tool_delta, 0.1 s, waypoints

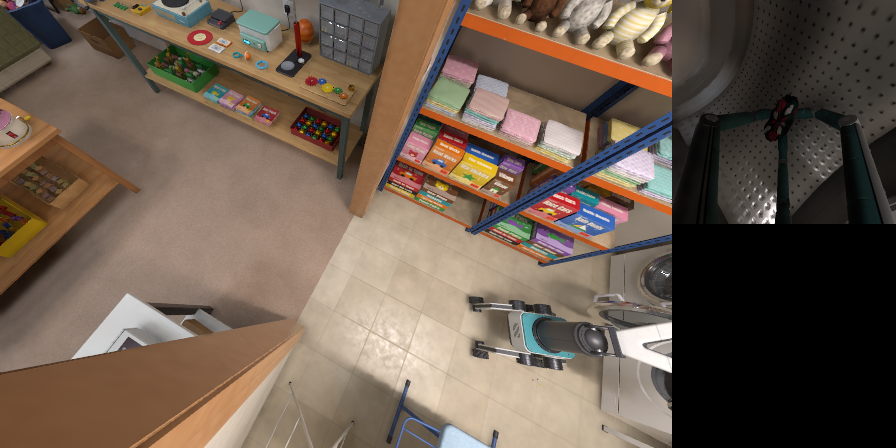R 2243 1582 -457, 49 85 -20, -79 52 32, 39, tips 0 -29 199, 21 10 199, -23 11 199. Base. Camera 1848, 4 93 37, 100 -5 0

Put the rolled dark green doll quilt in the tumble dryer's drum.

R500513521490500500485t500517496i489487496m512487496 B500500500
